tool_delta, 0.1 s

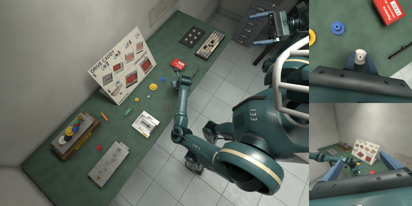R 420 501 564, -98 18 0, -6 -28 96, 110. L 138 939 556, -8 89 44, 98 0 19, 28. Base. Camera 961, -2 91 41, 100 2 0

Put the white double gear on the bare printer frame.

L499501500500500500482
